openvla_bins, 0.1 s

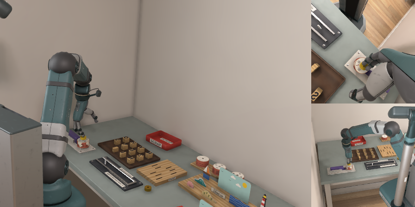R -303 105 1723, 40 67 63, -66 68 -31, 71, tips 15 10 124, 22 98 125, 4 93 126. Camera 1589, 8 -94 -33

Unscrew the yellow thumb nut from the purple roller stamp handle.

129 130 122 124 170 143 159 128 128 128 128 125 128 128 127 128
